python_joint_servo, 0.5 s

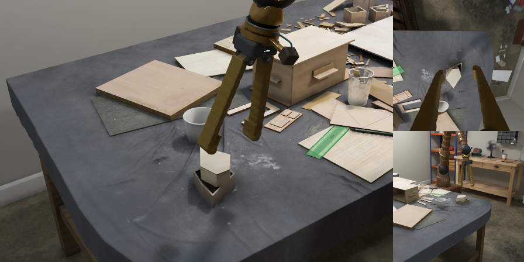R joints 30 16 120 -3 31 56, 648 -376 929, 19 -15 -97, 98 12 18, 99. Camera 1155 338 1470, -44 -74 -51, -84 54 -5
arm.servo_j([0.526, 0.273, 2.091, -0.056, 0.535, 0.984])
arm.gripper.move(0.099)

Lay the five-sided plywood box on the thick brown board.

arm.servo_j([0.509, 0.331, 2.121, -0.503, 0.469, 1.157])
